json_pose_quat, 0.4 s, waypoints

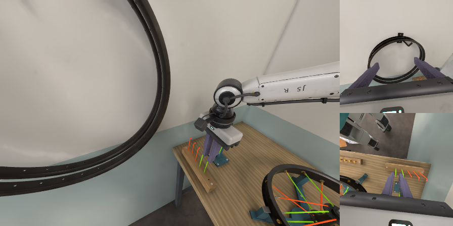R 428 -130 1013, 0 0 -100, 89 46 0, 18. L 73 289 1564, 93 14 -34, 23 -94 26, 128. Base. Head 3 34. Camera 158 4 1391, 82 4 -57, 5 -100 0
{"right": {"position": [0.428, -0.130, 1.013], "rotation": [0.001, 0.519, 0.855, -0.001], "gripper": 0.018}, "left": {"position": [0.073, 0.289, 1.564], "rotation": [0.038, 0.801, 0.172, 0.572], "gripper": 0.128}, "base": [0.000, 0.000, 0.000], "head": [0.049, 0.601]}

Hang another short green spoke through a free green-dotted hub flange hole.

{"right": {"position": [0.426, -0.131, 0.994]}, "left": {"position": [0.074, 0.289, 1.564]}}
